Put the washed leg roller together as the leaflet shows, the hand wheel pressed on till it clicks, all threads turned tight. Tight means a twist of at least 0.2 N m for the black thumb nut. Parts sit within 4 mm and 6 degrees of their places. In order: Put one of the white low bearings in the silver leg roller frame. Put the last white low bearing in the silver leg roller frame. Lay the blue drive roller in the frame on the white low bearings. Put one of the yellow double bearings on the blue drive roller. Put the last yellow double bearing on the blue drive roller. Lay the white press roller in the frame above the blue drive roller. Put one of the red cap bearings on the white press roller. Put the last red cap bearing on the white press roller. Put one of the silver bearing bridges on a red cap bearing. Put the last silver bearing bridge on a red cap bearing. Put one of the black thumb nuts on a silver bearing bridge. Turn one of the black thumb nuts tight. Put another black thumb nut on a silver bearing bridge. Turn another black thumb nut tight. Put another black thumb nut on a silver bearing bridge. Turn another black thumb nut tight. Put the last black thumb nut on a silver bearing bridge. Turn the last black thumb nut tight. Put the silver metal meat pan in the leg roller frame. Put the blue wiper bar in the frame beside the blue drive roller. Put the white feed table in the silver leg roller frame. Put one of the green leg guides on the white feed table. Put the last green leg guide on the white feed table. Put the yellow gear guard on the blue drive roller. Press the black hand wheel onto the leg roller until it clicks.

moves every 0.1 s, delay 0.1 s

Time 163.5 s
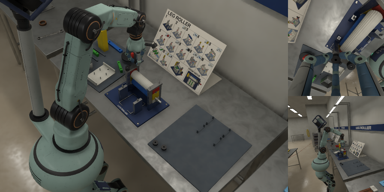C549 R492759532500600500429500430020t500482646i516508646m483508646e448658468

R500505500
hold
R500500500
hold
hold
hold
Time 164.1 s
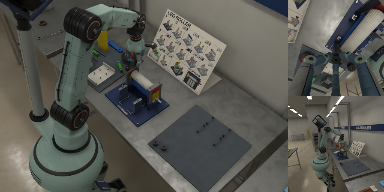C549 R492760532500600500429500430020t500483646i516509646m483509646e448658468

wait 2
R500500500501525500500
R500500501501549501500
R501500501500558501500
R501500501500559500500
R500500500500558500500
